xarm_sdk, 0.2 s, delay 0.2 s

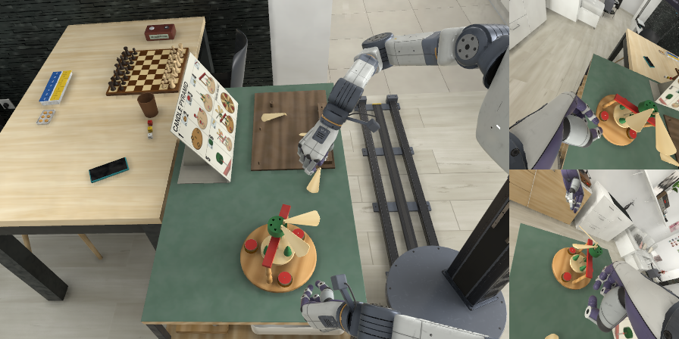R 475 -265 228, 9 -9 -99, 87 49 3, 4, tips 18 33 106, 18 61 108, 7 44 74, -10 41 66, -22 39 59. L 621 37 194, -28 -77 -57, -91 3 41, 0, tips 15 -37 124, 16 -57 126, 6 -44 74, -10 -40 66, -22 -39 59. Base. Camera 810 367 1084, -16 -62 -77, -94 34 -9
right.set_servo_cartesian([474.7, -265.1, 228.3, 178.3, 7.1, 119.0])
right.set_gripper_position(39)
right.move_thumb(17.9, 33.0, 106.3)
right.move_index(18.0, 61.1, 108.2)
right.move_middle(6.6, 43.5, 74.3)
right.move_ring(-9.9, 40.7, 65.7)
right.move_little(-21.6, 39.3, 59.2)
left.set_servo_cartesian([620.9, 37.4, 193.9, 144.4, -45.4, -65.0])
left.set_gripper_position(0)
left.move_thumb(15.2, -36.6, 124.5)
left.move_index(16.2, -57.4, 125.8)
left.move_middle(6.0, -43.6, 73.8)
left.move_ring(-9.8, -40.2, 65.9)
left.move_little(-21.6, -38.8, 59.4)
base.move(0.0, 0.0, 0.0)

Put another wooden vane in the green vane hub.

right.set_servo_cartesian([419.7, -311.3, 185.7, 171.2, 9.1, 93.2])
right.set_gripper_position(37)
right.move_index(18.4, 61.2, 108.2)
right.move_middle(6.6, 43.6, 74.5)
right.move_ring(-9.9, 40.8, 65.2)
right.move_little(-21.3, 39.4, 59.2)
left.set_servo_cartesian([620.8, 37.3, 193.9, 144.4, -45.4, -65.0])
left.move_thumb(15.1, -36.7, 124.5)
left.move_index(16.0, -57.0, 125.7)
left.move_middle(5.8, -43.4, 73.4)
left.move_ring(-9.9, -40.2, 65.4)
left.move_little(-21.4, -38.7, 59.3)
base.move(0.0, -0.1, 0.0)
